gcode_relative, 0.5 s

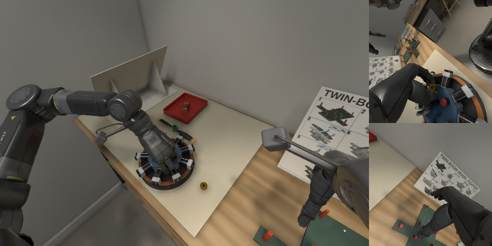R 528 -231 1074, 0 0 -100, 100 0 0, 96, tips 15 -12 123, 21 106 124, 4 106 125, -13 107 122, -28 104 102. L 443 121 940, 22 6 -97, 14 99 9, 21, tips 17 -27 125, 24 -62 126, 6 -64 125, -10 -42 56, -22 -42 51. Base. Camera 282 -162 1398, 51 53 -68, 67 -74 -8

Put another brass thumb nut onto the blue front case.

T1 G91 G1 X-0.4 Y0.2 Z0.3
T2 G91 G1 X0.0 Y-0.7 Z-0.1 A-3.6 B-0.9 C43.8 S28.3
T2 M100 (thumb) -1.1 0.2 -0.5
T2 M100 (index) -0.9 -6.5 -0.2
T2 M100 (middle) 0.0 -3.7 0.1
T2 M100 (ring) 0.2 2.0 7.9
T2 M100 (little) 0.3 1.8 6.0
